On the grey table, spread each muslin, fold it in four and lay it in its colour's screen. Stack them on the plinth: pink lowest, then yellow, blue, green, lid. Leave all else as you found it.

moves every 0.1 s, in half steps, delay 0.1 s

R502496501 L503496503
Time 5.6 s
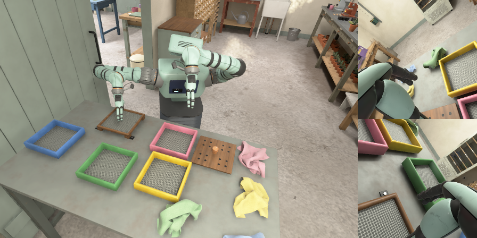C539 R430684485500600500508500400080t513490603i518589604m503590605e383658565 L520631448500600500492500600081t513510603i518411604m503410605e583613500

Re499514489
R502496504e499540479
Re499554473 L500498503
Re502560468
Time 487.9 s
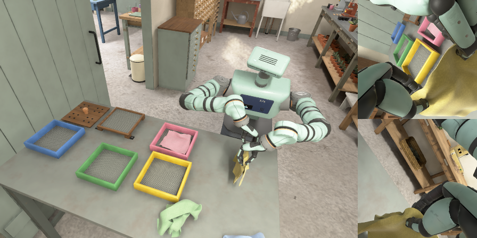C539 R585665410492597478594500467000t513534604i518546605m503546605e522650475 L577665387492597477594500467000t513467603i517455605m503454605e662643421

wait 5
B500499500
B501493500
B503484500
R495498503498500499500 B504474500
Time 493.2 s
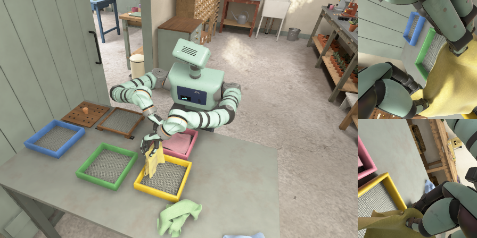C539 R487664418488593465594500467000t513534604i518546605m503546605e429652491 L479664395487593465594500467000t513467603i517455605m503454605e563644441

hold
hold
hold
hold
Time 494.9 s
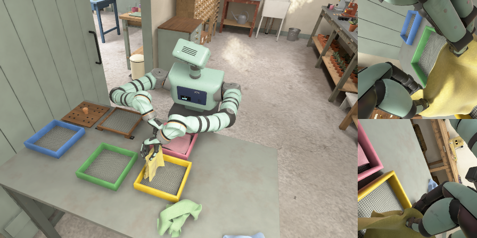C539 R487671418488593465594500467000t513534604i518546605m503546605e428656492 L479671395487593465594500467000t513467603i517455605m503454605e564648440

R496518505 L498518506503500500500
R497518503 L499518504
R502518501503500500500 L503518503
R506518499 L507518501502500501500
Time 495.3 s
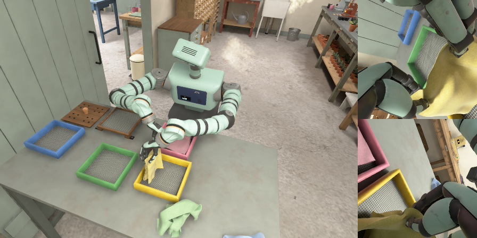C539 R486677419488593466594500467000t513534604i518546605m503546605e427660493 L478677396488593466594500467000t513467603i517455605m503454605e564651439

R514516499502502504500 L514516499503500503500
R519516495502502504500 L520516498503500505500
R519514495502500504500 L523514498
R521516496503500505500 L524516496502502504500
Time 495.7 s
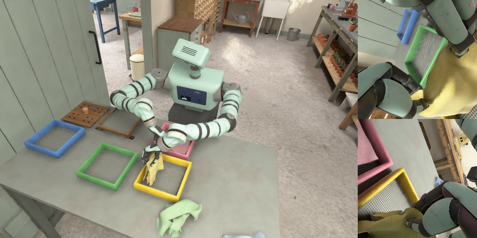C539 R488681418486594468594502466000t513534604i518546605m503546605e429661492 L480680395486594468594502467000t513467603i517455605m503454605e567654438

R522516495503502505500 L522516495503502505500
R523518493502502504500 L525520495505500504500
R525520495502500504500 L525520495505500504500
R528520494502500504500 L528520494502502504500e518516497
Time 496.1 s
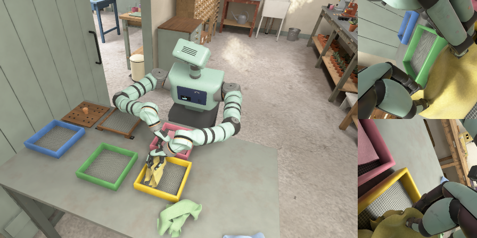C539 R493686416482594470594507466000t513534604i518546605m503546605e434662488 L485686393483594471594507466000t513467603i517455605m503454605e573659437

R526520493502502504500 L528522494502502504500e520516498
R526520493502502504500 L528520494503500505500
R525522495502500504500 L525522495
R525522495502500504500 L526520493502502504500
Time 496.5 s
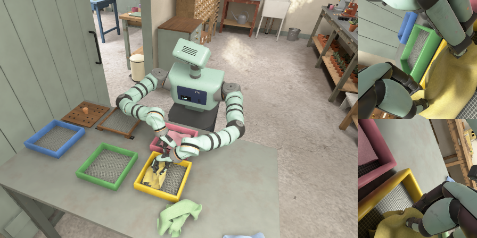C539 R498690414479594472593510465000t513534604i518546605m503546605e438663485 L490690391480594473593510466000t513467603i517455605m503454605e578662436

R526520493502502504500 L528522494503502505500
R526520493502502504500 L527522496
R525520495502500504500 L525520495502500504500
R525520495502500504500 L525520495503500505500
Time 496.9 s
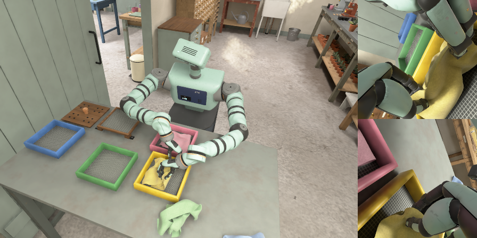C539 R504696412476594474592514465000t513534604i518546605m503546605e443664482 L496696389477594474593514465000t513467603i517455605m503454605e583667436

R525522495502502504500 L525520495
R525520495502502504500 L525520495503502503500
R521514496502500504500 L521516496502502504500
R514508499 L514508499
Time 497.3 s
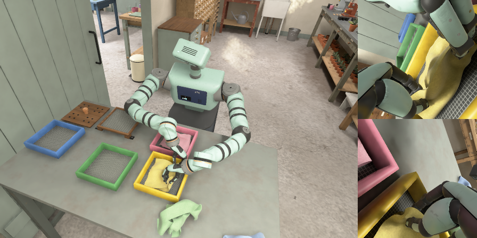C539 R509701410473593476592518464000t513534604i518546605m503546605e450666479 L501701388474594477592517465000t513467603i517455605m503454605e587671436

R504502501 L507504501
hold
hold
hold
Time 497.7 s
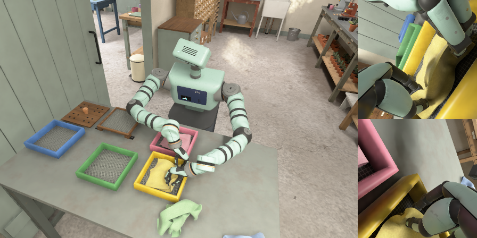C539 R511703410472593477592519465000t513534604i518546605m503546605e452666479 L503703387472593477592519465000t513467603i517455605m503454605e588672436

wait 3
L497494503
hold
L499496504
hold
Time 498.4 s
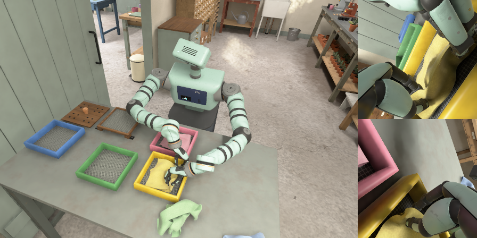C539 R511703410472593477592519465000t513534604i518546605m503546605e452666479 L503703387472593477592518465000t513467603i517455605m503454605e588672436

hold
R500498503500500497500 L500498503500500497500
R500500503499500494500 L502500501499500494500
R500500503499498489500 L502500501499498492500
R502500501499498489500 L503500500499498489500
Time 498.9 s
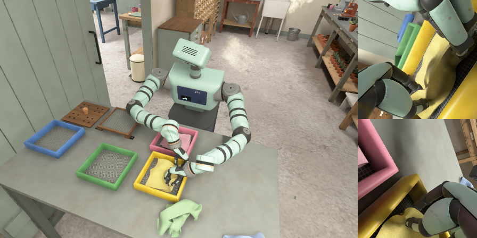C539 R511703410474594477592517465000t513534604i518546605m503546605e451667479 L503703387474594477592517465000t513467603i517455605m503454605e587672436

R503502503499500489500 L504500501499498489500
R502500504499500492500 L502500504499498492500
R500498503 L500498503
L500496503
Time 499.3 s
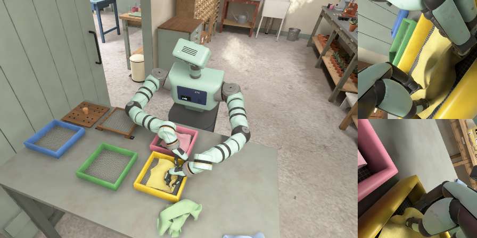C539 R512704410482595476593509465000t513534604i518546605m503546605e449670480 L504704386482595476594509466000t513467603i517455605m503454605e586670436

hold
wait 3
Rt501507497i499495497m501498499 Lt501494498i500504498m500501499
Rt500498499i500503499m501505500 Lt500503500i500497500m500495500
Rt500490501i500509500m500510501 Lt500510501i501490500m500491500
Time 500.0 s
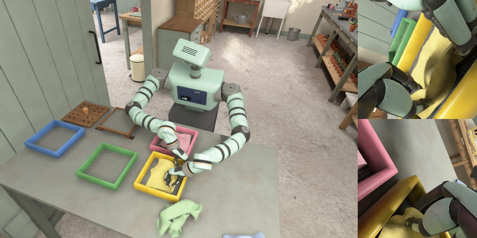C539 R512704409482595476593509465000t513534604i518546605m503546605e449670480 L504704386482595476594509466000t513467603i517455605m503453605e586670436

Rt500488501i500510500m500511500 Lt500512502i500489501m500490501
Ri500509501
Ri500504501m500503500 Lm500497500
Rm500502500
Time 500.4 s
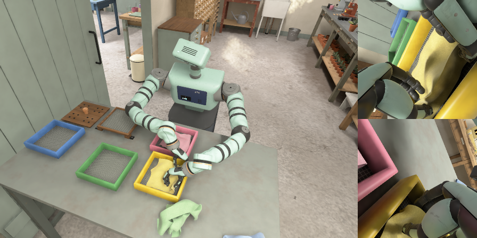C539 R512704409482595476593509465021t513523604i518557605m503556605e449670480 L504704386482595476594509466022t513478605i517444605m503443606e586670436

hold
Rm500502501
hold
Lt500499500
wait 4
R503492503 L503492503
R504488501 L503488503
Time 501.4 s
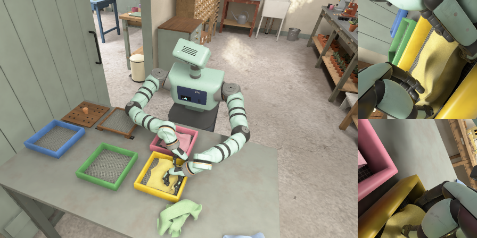C539 R512704409482595476593509465022t513522604i518557606m503557606e449670480 L504704386482595476594509466022t513478605i517443606m503444605e586670436

R504484501 L506482502
R507480501501498498500 L507478501
R507476501m500499499 L507476501501502498500
R507476501501500498500 L506476502
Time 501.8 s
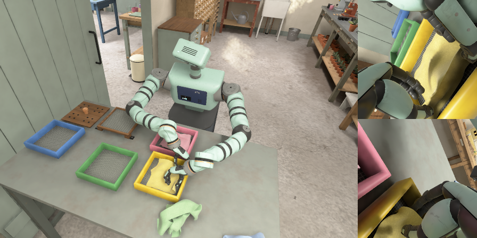C539 R513701409483596476594509466023t513522604i518557606m503558606e450668479 L505701386482595476594509466022t513478605i517443606m503444605e586668436

R509472502503500497500 L507472503501500496500
R509466502502500494500 L510466503502498494500
R505462504502502494500 L512462504504498495500
R498466509502506494500 L513464506504496495500
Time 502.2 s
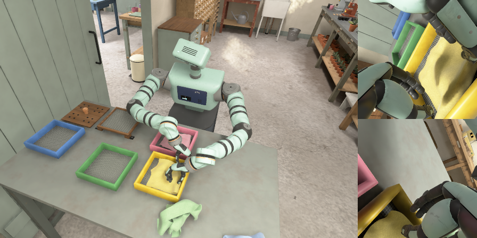C539 R515695409486596478594506466022t513522604i518557606m503557605e452665478 L507695386485596478594507466022t513478605i517443606m503444605e586665435

R480470515503516493500 L520470511507488495500
R462474521506526489500 L525474517508480496500e531482500
R454476525506532489500 L528476520507478498500e538482500
R453476526506532492500 L528476520508478499500e537484502
